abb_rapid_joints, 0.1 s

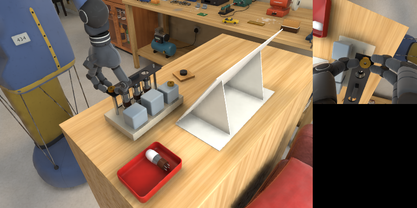R joints 132 21 -125 108 -61 32 -12, 713 -62 151, -1 0 -100, -100 -9 1, 27, tips 0 -25 159, 15 24 160, -15 24 160. Torso joints 505. Camera 1225 -464 593, -48 60 -63, 81 58 -7
MoveAbsJ [132.2,20.8,-125.0,108.4,-61.2,32.0,-11.8], vmax, fine, tool0;
g_MoveTo 26.8;
Set_thumb [0.0,-25.4,158.6];
Set_index [15.2,24.0,159.7];
Set_middle [-15.2,23.9,160.4];
Set_torso [505.4];

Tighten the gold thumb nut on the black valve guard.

MoveAbsJ [134.2,19.7,-127.8,108.8,-57.9,32.9,-35.8], vmax, fine, tool0;
g_MoveTo 26.4;
Set_thumb [0.0,-25.0,158.6];
Set_index [15.2,23.7,159.6];
Set_middle [-15.2,23.7,160.5];
Set_torso [504.5];
